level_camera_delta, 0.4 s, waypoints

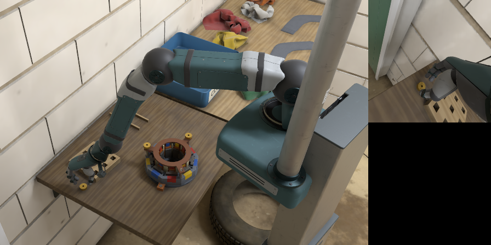R -299 1170 929, 0 100 0, -98 0 18, 34, tips 15 23 124, 24 71 125, 7 71 125. Base. Camera 1214, 3 68 73, 100 -5 0

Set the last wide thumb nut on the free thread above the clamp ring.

R500530502500500500499t500500500i500499500m500499500 B500500500
